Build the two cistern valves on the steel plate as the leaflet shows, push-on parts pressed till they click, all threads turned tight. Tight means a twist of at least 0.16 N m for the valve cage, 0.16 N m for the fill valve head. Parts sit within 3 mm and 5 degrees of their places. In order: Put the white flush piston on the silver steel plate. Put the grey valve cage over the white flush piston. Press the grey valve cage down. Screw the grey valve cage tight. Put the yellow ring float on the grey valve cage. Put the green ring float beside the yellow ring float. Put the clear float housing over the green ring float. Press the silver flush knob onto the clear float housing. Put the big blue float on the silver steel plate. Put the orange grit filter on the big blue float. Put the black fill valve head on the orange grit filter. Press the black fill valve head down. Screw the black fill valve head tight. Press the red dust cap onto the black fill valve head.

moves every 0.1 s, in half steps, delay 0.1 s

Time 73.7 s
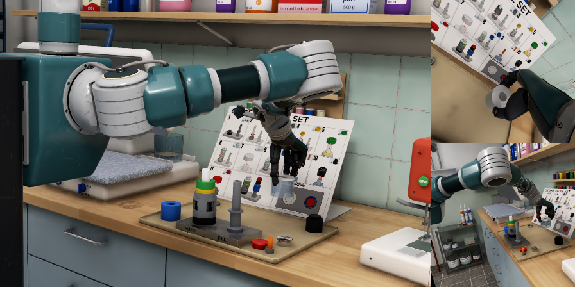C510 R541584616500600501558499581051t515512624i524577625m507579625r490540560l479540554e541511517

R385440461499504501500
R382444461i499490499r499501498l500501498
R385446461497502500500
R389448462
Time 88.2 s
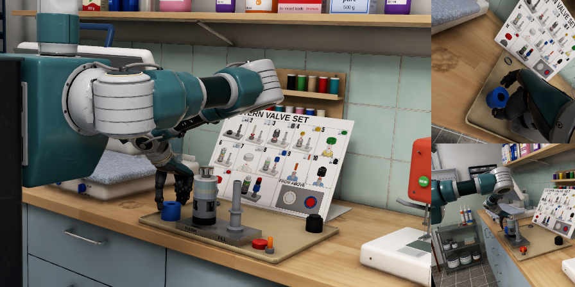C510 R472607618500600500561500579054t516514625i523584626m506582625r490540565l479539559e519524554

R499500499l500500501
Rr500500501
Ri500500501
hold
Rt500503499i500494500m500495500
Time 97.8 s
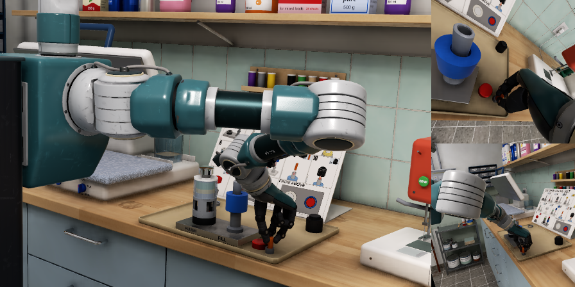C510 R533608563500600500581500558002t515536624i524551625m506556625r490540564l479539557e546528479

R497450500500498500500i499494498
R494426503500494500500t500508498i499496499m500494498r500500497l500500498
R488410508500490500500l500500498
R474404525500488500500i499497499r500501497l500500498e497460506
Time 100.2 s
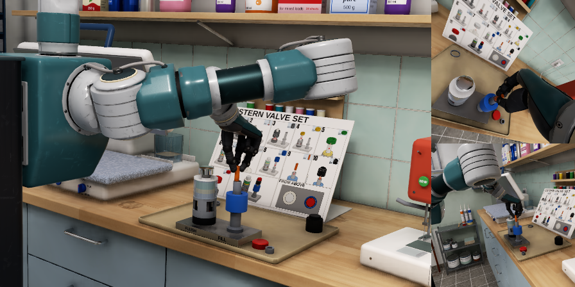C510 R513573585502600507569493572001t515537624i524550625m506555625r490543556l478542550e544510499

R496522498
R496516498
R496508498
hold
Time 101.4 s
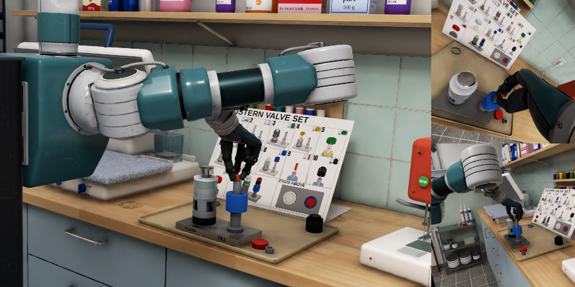C510 R513578585502600507569494572004t515535624i524551625m506557626r490543556l478542550e545513500

R503454503493494501500t500495500i500509501m500506500r500499501l500499501
R528460512491490503500t500489500i500514499m500511499r500499502l501497503
R556482524491486503500t500485500i500518500m500514500r500498506l500499504
R577518531494480503500t500482500i500519500m500516500r500499504l500499503
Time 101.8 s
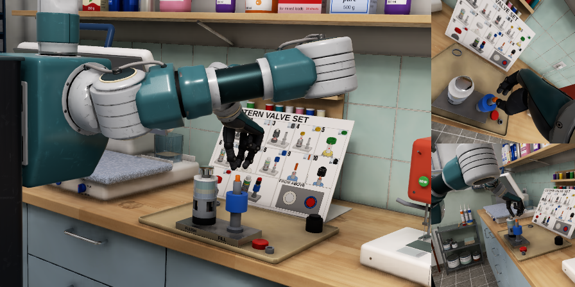C510 R515571586501600503565497576017t515530624i524560626m506564625r490542557l478540552e544510497

R587546536497478500500t500483500i499518500m500516500r500499507l501500505
R593560536500476500500t500490500e506528489
R591560537501474499500t500496500m500505500r500499503l501500504
R590560536501474499500r500500502l500500502
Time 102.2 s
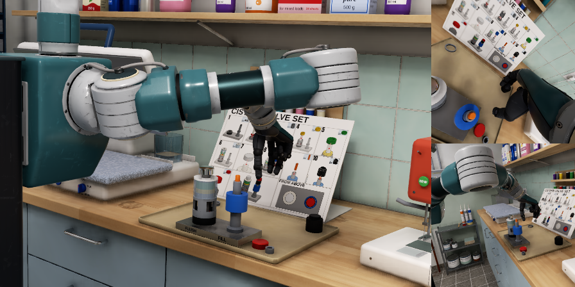C510 R536580595499600500551501586059t515509624i523583625m506584625r490541565l479539558e546515495

R588560535501476499500
R584556533501478499500
R576550530501482499500
R563542525501488499500
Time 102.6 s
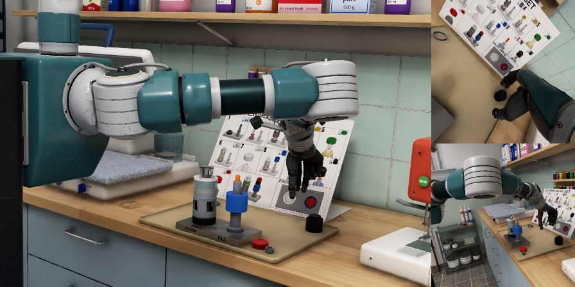C510 R555592602499600500535501594060t515509624i523584625m506584625r490541566l479539559e546522500

R546532519501492499500
R522518512
hold
hold
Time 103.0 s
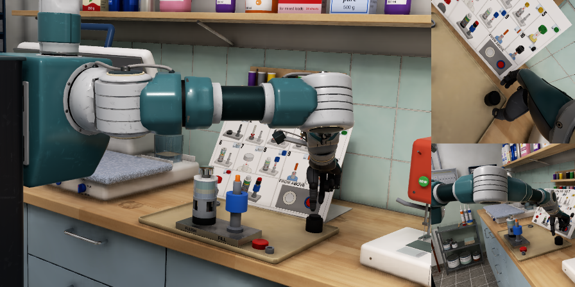C510 R564598606499600500530500595060t515509624i523584625m506584625r490541566l479539559e546525504

R496498498
R497502500t500504500i500497500m500497500
R496524501i500498500m500498500r500500499
R494546503t501509500i500496501m500496500r500500498l500500498
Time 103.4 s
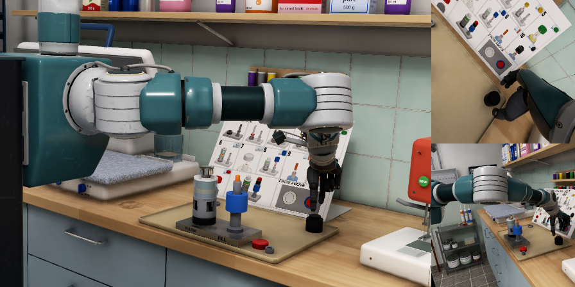C510 R564598606500600500530500595059t515510624i523584625m506584625r490541566l479539559e546525504

R494552503t500501500i500499500m500499500r500499500l501500500
R497542503m500499500r500500501
R496524498r500500501l500500501
hold
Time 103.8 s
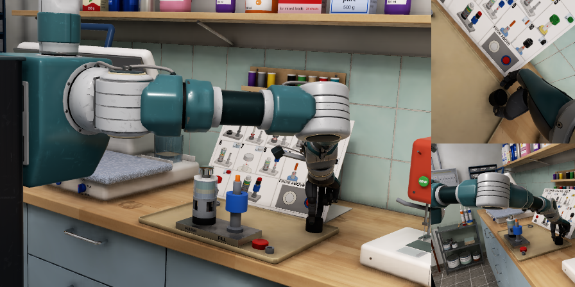C510 R564608607499600500530500595052t515514624i523581625m506581625r490540566l479539559e545530507

hold
R497498500
Rt500503500i500497500m500497500
Rt500505500i500495500m500495500
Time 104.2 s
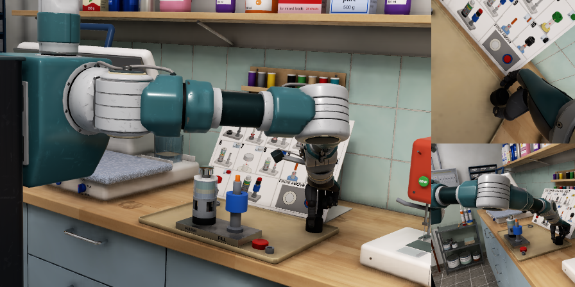C510 R564609607499600500530500595053t515513624i523581625m506581625r490540566l478539559e545530507

Rt500505500i500495500m500495500
Rt500504500i500495500m500495500
Rt500504500i500496500m500495500
Rt500504500i500496500m500495500
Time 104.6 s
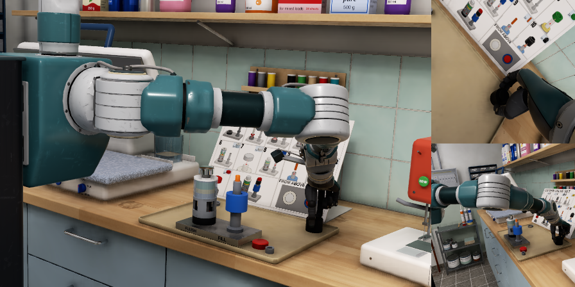C510 R564609607499600500530500595041t515518624i523575625m506574625r490540566l478539559e545531507

Rt500504500i500496500m500498500
Rt500499500i500496500m500500499
Ri500496500
Rt500506499i500499500m500496499r500500499
Rt501514498i500498499m500494499r500500497l501500497
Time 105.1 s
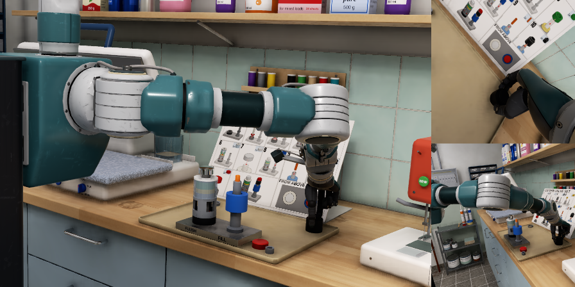C510 R564609607500600500530500595038t515518624i524570625m506573625r490540566l478539559e545531507

Rt501511498m500495499
R496494498t501511498i500497499m500495499r500500497
R496472498500498500500i499495499m500494498r500500497l501500498
R494444497501494499500t500511498l501501498
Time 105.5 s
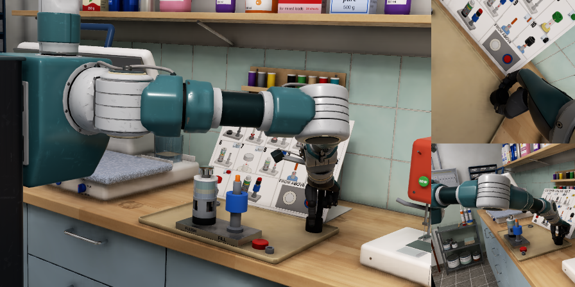C510 R564609607499600500530500595036t515521624i524571625m506572625r490540563l479539557e545530507

R479422492501492499500m500493498r500500497l500500498
R461410485500488500500l500500498e502456468
R433414473499484501500r500501497l500500498
R410424464499482501500t500513497i500495499m500493498l500501498
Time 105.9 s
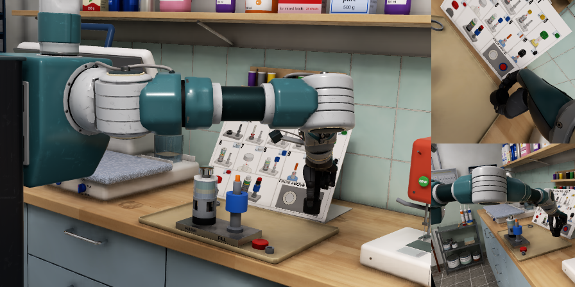C510 R560594605500600501525499597035t515521624i523571625m506572625r490540560l479540554e546524501

R400432460499482499500t501515497i499494499m500492498r500501498l500501498
R399436458500480500500r500501498
R398436459499480501500l500501499
R398436459499482501500m500491498r500501499e495474466
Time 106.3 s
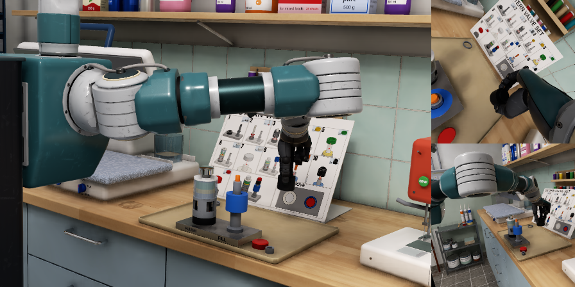C510 R538577596500600501509499600035t515521624i523571625m506572625r490541557l478541551e546516489

R402440461499484501500e495474472
R410446464499486501500e495478477
R426454471499490501500
R443464477499492501500
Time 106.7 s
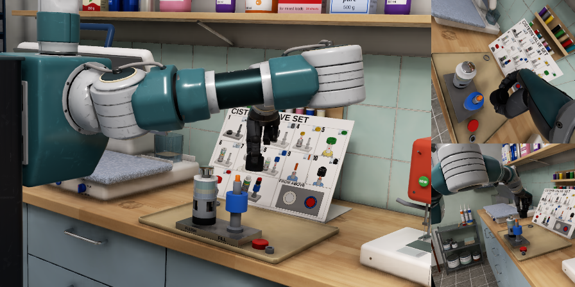C510 R519565587500600501498499600035t516521624i523571625m506572625r490542556l478541551e544511484

R466480488
hold
R494500500500500500500
hold
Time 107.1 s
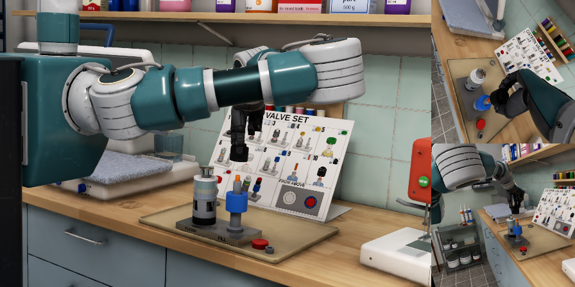C510 R514562585500600500496500600035t516521624i523571625m506572625r490542556l478541551e544510483

hold
R496518498500500497500
R494538500500500494500
R494540500
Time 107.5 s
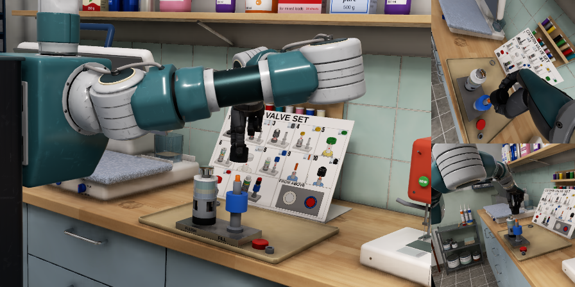C510 R513564585501600501496500600035t516521624i523571625m506572625r490542556l478541551e544511484

R496530501
R497524500
R497522500
R497520500
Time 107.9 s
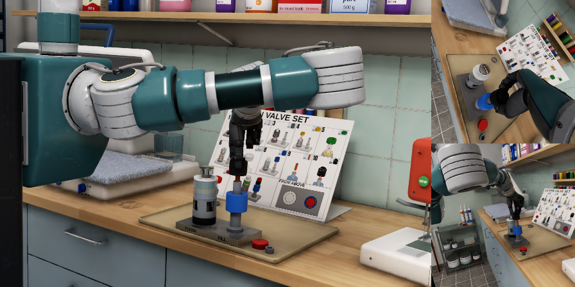C510 R513571585502600501495500600035t516521624i523571625m506572625r490542556l478541551e545514485

R497520500
R497518500
R496514498t499515497i500494499m500491497r499501499
R496508498
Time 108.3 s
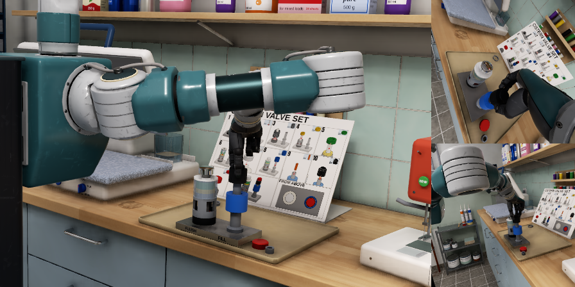C510 R513575585502600501496500600035t516521624i523571625m506572625r490542556l478541551e545515485

hold
hold
R497500500500524500500e500494506
R499500499501552501500
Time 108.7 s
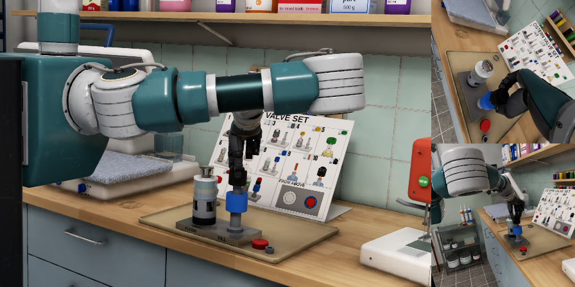C510 R513576585502600501496499600035t515521624i524571625m507572625r490543556l478542551e545515485

R499500499501578501500e503510533
R499500499501596501500t502514497m499490497
R500500500503608503500
R499500499503612503500e488484603
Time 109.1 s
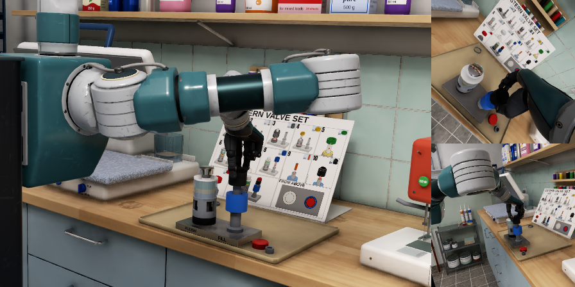C510 R513576585501600500546499589035t515522624i524571625m507573625r490543556l478542551e546516493

R499500499500614503500e478476613
R500498497499612501500
R497500497499612501500e459462602
R499500496499612501500e446428591
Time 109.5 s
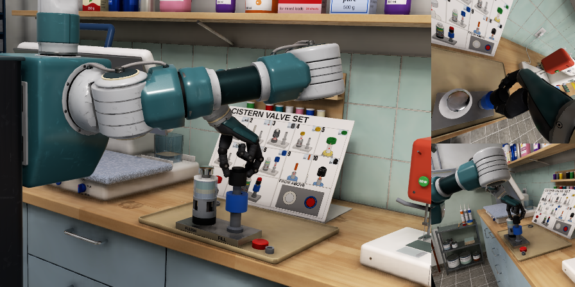C510 R514576586499600501597500526035t516522624i524571625m506572625r490543556l478542551e542512516

R497498494499612499500e439418578
R497498494499612499500e442438564
R497498494500612500500t498515497e461474549
R497498494501612501500
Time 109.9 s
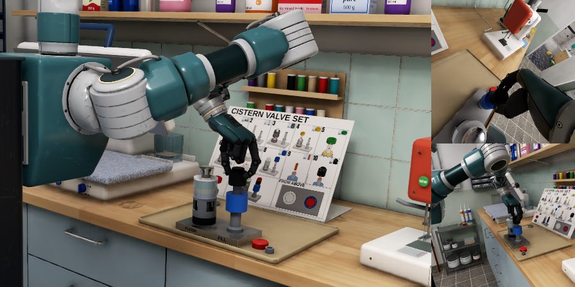C510 R514576585501600500578500437035t517521624i524570625m506571625r490543556l478542551e528497535

R497498494500612503500
R494498494500612503500e506524506
R494498494501612501500t498516497i499496499m500494498e511520495
R493498496501612501500e520520481
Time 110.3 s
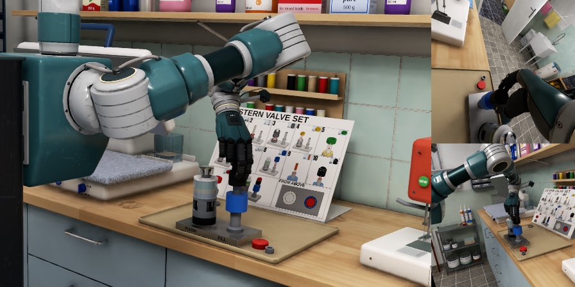C510 R514576585501600500516500401035t516520625i524569625m506570625r490543556l478542551e528500537

R493500496503612503500
R493500496503610503500
R493498496501600501500
R494498497501584501500
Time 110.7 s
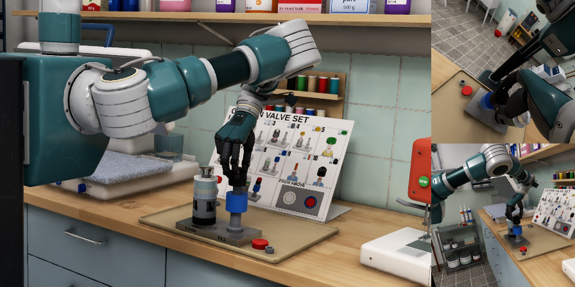C510 R514576585501600500432501427035t514519625i524569625m506570625r490543556l478542551e535504527

R493498498501550501500t503517497
R494498497503520503500t504518496
hold
hold
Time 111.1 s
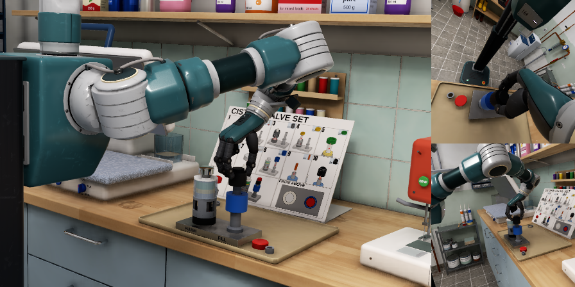C510 R514576585500600500412500452035t513519625i524569625m506570625r490543556l478542551e537504523

Rt502514497i499498499m500494498
R494496497t500505500i500499500m500498500
Rt499500500i500501500m500501500
R496494498501496499500t500499500
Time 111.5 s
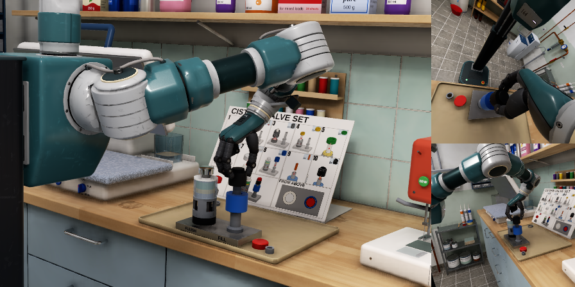C510 R514576584500600500412500452037t514518625i524569625m506571625r490543556l478542551e537504523

R497496500501482499500t500499500i500502500m500502500
R497498500500464500500t500499500i500503500m500503500
R499500501500432500500t500496499i500506500m500505500r500500501l500500501
R499500501500402500500t500495499i500508500m500507500r500498504l500499504
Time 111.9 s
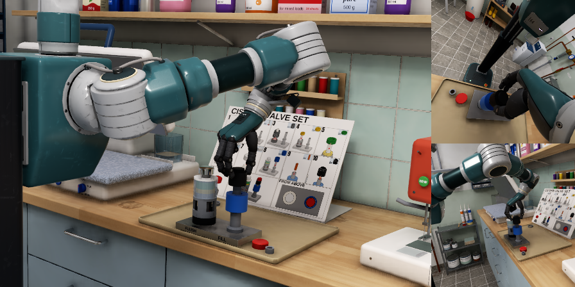C510 R514575584500600500423500436042t514515625i523572625m506574625r490543556l478542551e536504525

R499500501500388500500t501497499r500499503l500499503
R499500501500386497500t501500500i500504500r500498506l501498505e472486538
R497500500500384497500l501500503
R497498500500384497500m500501500r500500504l500500503e477468516
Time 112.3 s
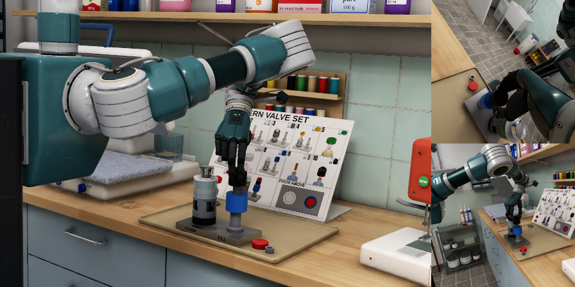C510 R514576585500600501493501400052t515512624i524579625m506580625r490540562l478540556e531504535

R499500501500386497500r500500502l500500502e479456504
R499498501500386497500r500500502
R496498501499386499500r500500502
R496500501499386499500l501500501
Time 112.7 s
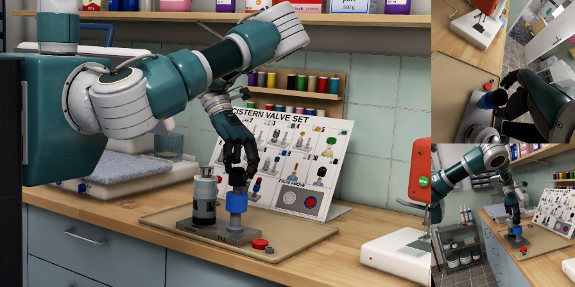C510 R514576585500600501571501430052t515513624i524580625m506580625r490540565l478540558e527496535

R497500500500386497500
R497500500500386497500l501499501
R494498500499388499500
R494498500499388499500
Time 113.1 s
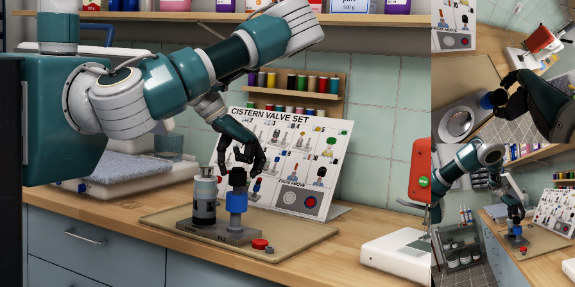C510 R514576585500600500599500517052t515513624i524580625m506580625r490540566l479539560e534493520

R494500500501386499500
R496500498500388500500e534524385
R496500498500394500500
R497500500500402500500
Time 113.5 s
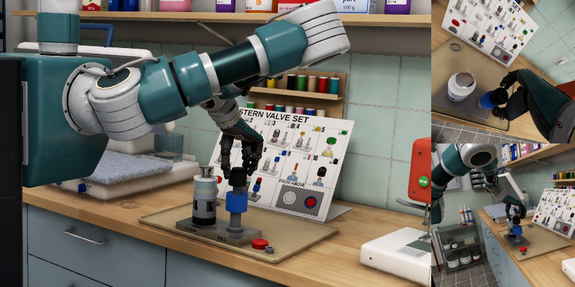C510 R514576585500600499562500578052t515513624i524580625m506580625r490540566l479539560e539496503

R497500500500412500500
R497498500501422501500
R499498501501440501500
R501498501501468501500
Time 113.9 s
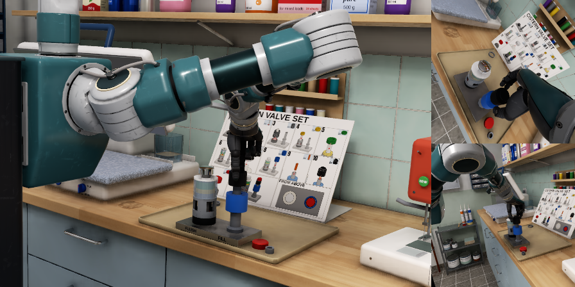C510 R513576585501600500504500600052t515513624i524580625m506580625r490540566l479539560e542500489

hold
hold
R496500498
R496500498500502500500t500505500i500496500m500496500
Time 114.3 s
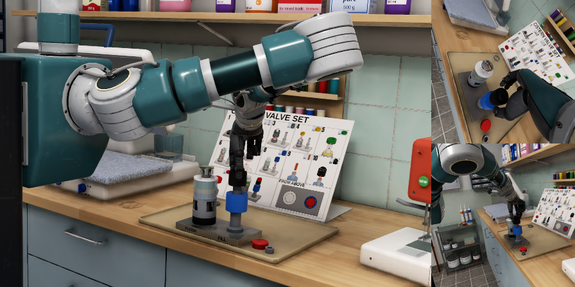C510 R513576585500600500495500600052t515513624i524580625m506580625r490540566l479539560e542501487

R497500500500506500500m500495500
R497500500500508500500t500505500i500496500e506514494
R496500501500508500500t500504500i500496500m500496500e507520496
R497498500500508500500t500504500i500496500m500496500e504514496
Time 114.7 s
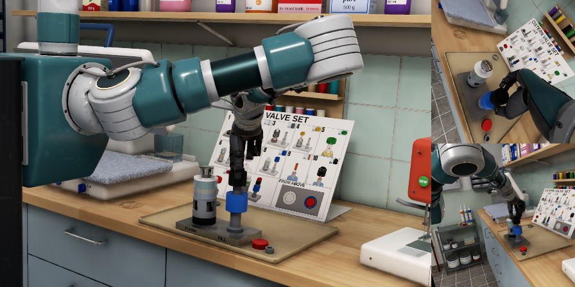C510 R513576585500600500499500600042t515518624i523575625m506576625r490540566l479539560e542502487

R497498500500508500500t500504500i500496500m500496500
R497498500501514499500t500504500i500500501m500501500
R497500500501526499500i500499500m500498499
R496500498500548500500t501509498i500496499m500495498r500500498l500501498e504506516
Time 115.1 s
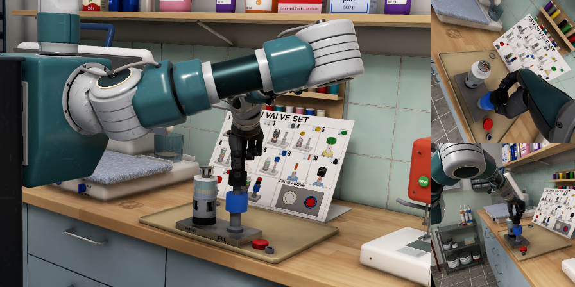C510 R514576585500600501509499600038t514521624i524573626m506574625r490540566l479539560e543504487

R497500500499576501500t502514497i499493498m500492498r500500497l501500497e509528538
R496500501500598500500m500492498l501500497
R499500501501608501500t502514497i499492499m499490498r500500497l501500497
R499500501500610500500m499491498r500500497
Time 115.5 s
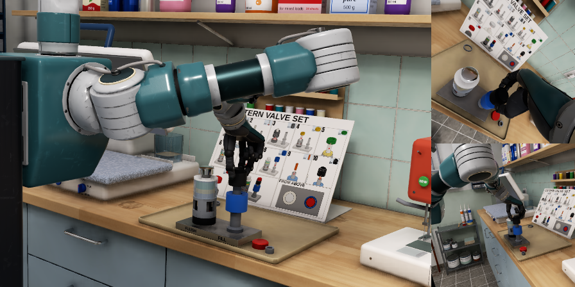C510 R514576585499600501570500571035t515522624i524572625m506573625r490540563l479539556e543506501

R497500500500612500500l500500498e472478610
R499500499500612500500r500500497l500500498
R499500499497612500500e464492595
R499502499497612500500r500501497l500501498e457480585
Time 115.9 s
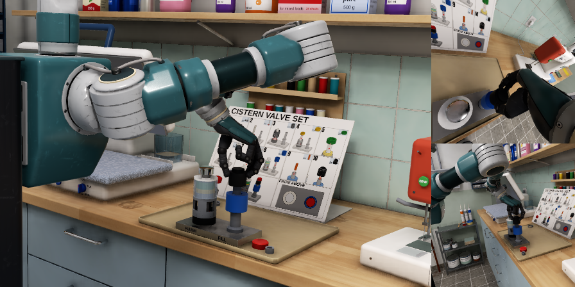C510 R514576585499600501600501497035t515521624i524571625m506572625r490540559l479539554e537503523

R499502496499612501500e452464571
R499500496500612500500e459476556
R499500496499612501500m500494499r500501499l500501499e474498542
R499502496500612503500
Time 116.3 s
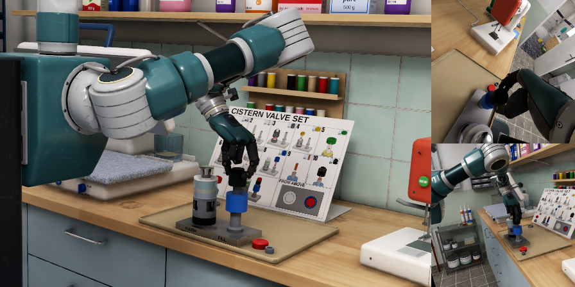C510 R514576585501600501573500432035t515521624i524571625m506571625r490541557l479540552e530498533

R499502496501612501500
R497502494501610501500r500501499l500501499
R497502494500610503500e514520489
R497502494500612503500
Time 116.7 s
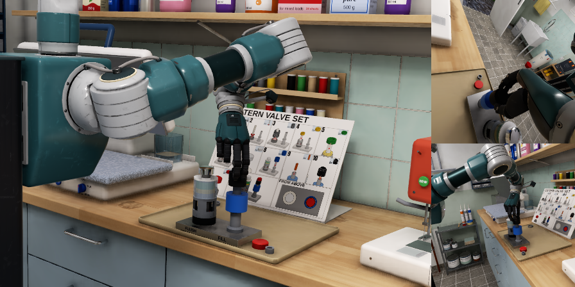C510 R514577585501600501500501400035t515520624i524570625m506571625r490542556l478542551e529503536

R496504496501612501500
R497504494501608501500
R496502496501596501500e528506448
R497504497501574501500
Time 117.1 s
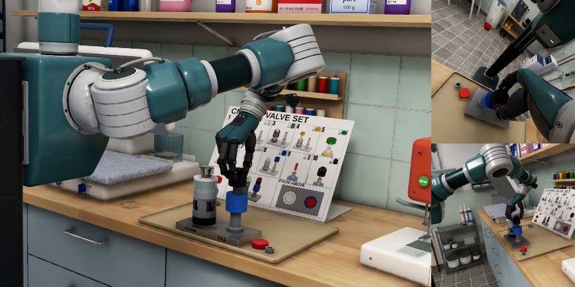C510 R514577585500600500428500431035t513520624i524569625m506571625r490542556l478542551e534505529

R497502497501540501500t505517497i499496499r499501499
R497502497501514501500
hold
hold
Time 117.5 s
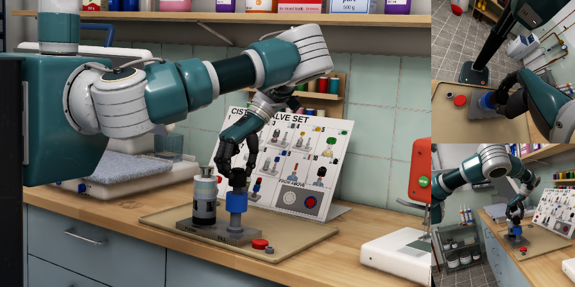C510 R514577585500600500412500452035t514520624i523570625m506571625r490543556l478542551e537505523

Rt503512498i500497499m500497499
Rt500503500i500499500m500499500
R496500496t500499500i500501500m500501500
R497498497501496499500t500499500i500502500m500501500
R497500497501484499500t501499500m500502500
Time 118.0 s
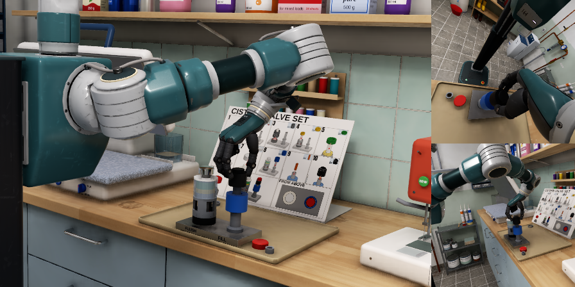C510 R514576585500600500413500451039t513518624i523571625m506572625r490543556l478542551e537505523

R499500499500464500500t501499500i500503500m500503500
R497500500500432500500t501494500i500507500m500507500r500499502l500499501
R497498503500402497500t501494499i500507500r501496503l501497503e469494557
R496498501500388497500t501497500m500505500r500498506l500499504
